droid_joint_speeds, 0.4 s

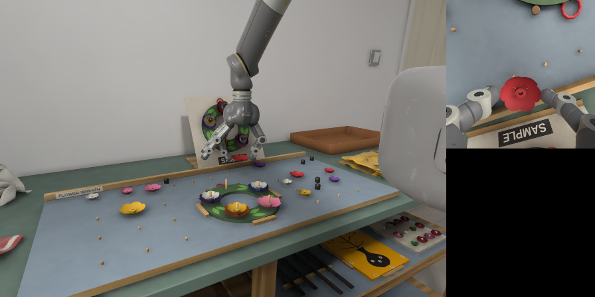R joints 18 60 3 73 -18 55 -84, 705 -190 81, 1 0 -100, 57 82 0, 54, tips 0 -40 175, 30 115 165, 0 38 178, -30 117 163. Torso joints 812. Base. Camera 79 352 327, 77 -58 -27, -60 -80 0

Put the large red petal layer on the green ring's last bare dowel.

[-0.40, -0.46, -0.19, 0.85, 0.35, -0.47, 1.18, 0.74, 0.000, 0.000, 0.000, 0.000, -0.004, 0.002, 0.000, 0.000, 0.000, 0.000, -0.017, 0.012, 0.000, 0.000, 0.000, 0.000]
